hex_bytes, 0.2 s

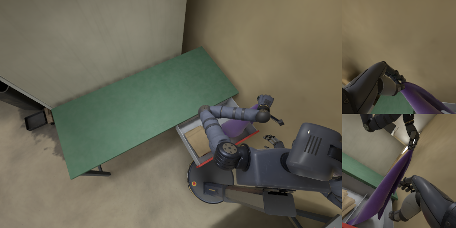R 727 1154 250, -37 72 59, -29 -69 66, 73, tips 15 3 124, 21 91 125, 4 91 125, -13 91 122, -27 89 109. L 608 895 447, 25 90 36, -48 44 -76, 0, tips 17 -39 125, 27 -52 126, 5 -54 127, -12 -47 122, -28 -49 109. Base. Camera 2183, 1 92 38, 100 -1 0

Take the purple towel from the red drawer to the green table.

7D97F983873D86B9524F68008178008007DE8008007DD8008017F48008027EF802800800800800800800FFF800800800800800800800800800800800800800800800800800800
